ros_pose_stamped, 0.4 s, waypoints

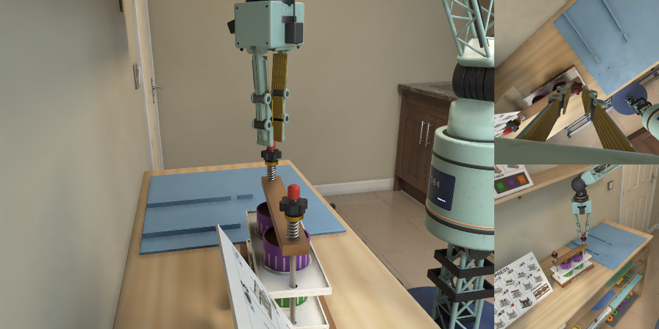R 777 336 288, 0 0 -100, -72 -70 0, 30. Camera 957 1107 486, -16 -93 -32, -98 17 -3
pose: {position: {x: 0.7773, y: 0.3360, z: 0.2884}, orientation: {x: -0.921, y: 0.389, z: -0.001, w: 0.001}}
gripper: {position: 0.0301}

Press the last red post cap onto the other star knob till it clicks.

pose: {position: {x: 0.7440, y: 0.3219, z: 0.3563}, orientation: {x: -0.921, y: 0.389, z: 0.000, w: 0.000}}
gripper: {position: 0.0601}
